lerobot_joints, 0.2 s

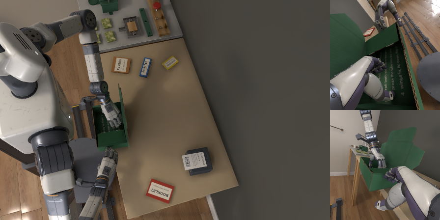R joints -19 54 -54 99 9 27 30, 191 -122 827, 5 64 -77, 68 54 49, 72, tips 15 3 125, 22 91 125, 4 90 125, -12 91 122, -28 92 108. L joints 55 39 -125 106 -2 -20 51, 275 73 796, 0 -1 -100, -22 97 -1, 69, tips 14 -4 124, 21 -88 125, 4 -88 125, -12 -89 121, -27 -91 109. Torso joints 867. Base. Camera 258 -514 2268, 20 34 -92, 94 -35 8
{"right_j1.pos": -19.1, "right_j2.pos": 53.6, "right_j3.pos": -54.5, "right_j4.pos": 99.1, "right_j5.pos": 8.7, "right_j6.pos": 26.9, "right_j7.pos": 29.7, "right_grip.pos": 75, "right_thumb_x.pos": 14.9, "right_thumb_y.pos": 3.4, "right_thumb_z.pos": 124.8, "right_index_x.pos": 21.6, "right_index_y.pos": 90.7, "right_index_z.pos": 125.4, "right_middle_x.pos": 4.1, "right_middle_y.pos": 90.1, "right_middle_z.pos": 125.3, "right_ring_x.pos": -12.5, "right_ring_y.pos": 90.8, "right_ring_z.pos": 121.8, "right_little_x.pos": -27.6, "right_little_y.pos": 92.5, "right_little_z.pos": 107.7, "left_j1.pos": 54.5, "left_j2.pos": 38.6, "left_j3.pos": -125.3, "left_j4.pos": 106.2, "left_j5.pos": -1.8, "left_j6.pos": -20.3, "left_j7.pos": 51.5, "left_grip.pos": 72, "left_thumb_x.pos": 14.1, "left_thumb_y.pos": -4.4, "left_thumb_z.pos": 123.6, "left_index_x.pos": 21.5, "left_index_y.pos": -88.3, "left_index_z.pos": 125.3, "left_middle_x.pos": 4.3, "left_middle_y.pos": -88.2, "left_middle_z.pos": 124.6, "left_ring_x.pos": -12.0, "left_ring_y.pos": -89.4, "left_ring_z.pos": 121.0, "left_little_x.pos": -27.5, "left_little_y.pos": -90.5, "left_little_z.pos": 108.8, "t1.pos": 866.9, "forward.pos": 0.0, "left.pos": 0.0, "turn_left.pos": 0.0}

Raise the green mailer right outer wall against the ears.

{"right_j1.pos": -12.1, "right_j2.pos": 55.5, "right_j3.pos": -59.5, "right_j4.pos": 96.8, "right_j5.pos": 2.0, "right_j6.pos": 33.7, "right_j7.pos": 31.0, "right_grip.pos": 77, "right_thumb_x.pos": 15.0, "right_thumb_y.pos": 3.2, "right_thumb_z.pos": 124.8, "right_index_x.pos": 22.2, "right_index_y.pos": 92.7, "right_index_z.pos": 125.5, "right_middle_x.pos": 4.1, "right_middle_y.pos": 89.9, "right_middle_z.pos": 125.3, "right_ring_x.pos": -12.5, "right_ring_y.pos": 90.8, "right_ring_z.pos": 121.8, "right_little_x.pos": -27.8, "right_little_y.pos": 93.2, "right_little_z.pos": 108.0, "left_j1.pos": 52.5, "left_j2.pos": 39.2, "left_j3.pos": -123.9, "left_j4.pos": 104.3, "left_j5.pos": -3.6, "left_j6.pos": -18.7, "left_j7.pos": 51.7, "left_grip.pos": 69, "left_thumb_x.pos": 14.7, "left_thumb_y.pos": -6.8, "left_thumb_z.pos": 124.1, "left_index_x.pos": 21.1, "left_index_y.pos": -88.1, "left_index_z.pos": 125.4, "left_middle_x.pos": 4.0, "left_middle_y.pos": -88.0, "left_middle_z.pos": 124.9, "left_ring_x.pos": -12.0, "left_ring_y.pos": -89.4, "left_ring_z.pos": 121.0, "left_little_x.pos": -27.4, "left_little_y.pos": -90.5, "left_little_z.pos": 108.9, "t1.pos": 866.1, "forward.pos": 0.0, "left.pos": 0.2, "turn_left.pos": 0.0}
